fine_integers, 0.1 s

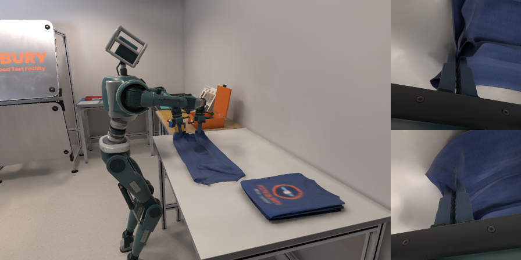R 517 32 70, -8 -4 -100, -9 -100 4, 4. L 383 52 69, 13 -6 -99, -10 -99 5, 4. Base. Camera -135 -1533 581, 35 89 -28, 93 -37 -1
51665,3173,7049,30948,-1406,-1283,412,38350,5152,6899,30793,-1427,2107,371,0,0,0

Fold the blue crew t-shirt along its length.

51539,1592,9572,31125,-1403,-1377,0,38170,3526,9490,31005,-1365,2140,0,-8,-10,0
